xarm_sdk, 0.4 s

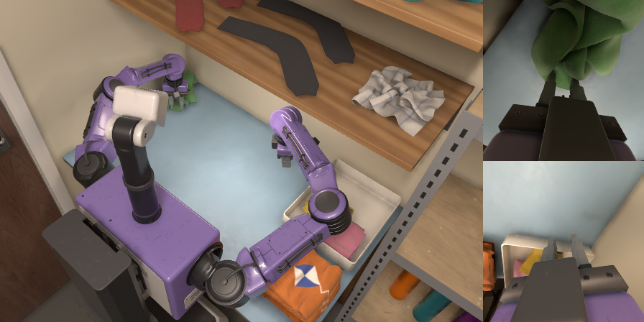R 570 -68 147, 20 -3 -98, 85 50 16, 30. L 602 503 16, 0 0 -100, 65 -76 0, 30. Base. Camera -241 -493 1189, 51 39 -76, 64 -77 4
right.set_servo_cartesian([570.0, -67.9, 146.6, 170.8, 7.0, 119.2])
right.set_gripper_position(274)
left.set_servo_cartesian([601.6, 503.0, 15.9, -179.9, 0.0, 40.8])
left.set_gripper_position(269)
base.move(0.0, 0.0, 0.0)

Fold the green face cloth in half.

right.set_servo_cartesian([570.5, -67.7, 146.2, 171.0, 7.0, 119.2])
left.set_servo_cartesian([600.1, 504.1, 11.3, -179.9, 0.0, 40.8])
left.set_gripper_position(224)
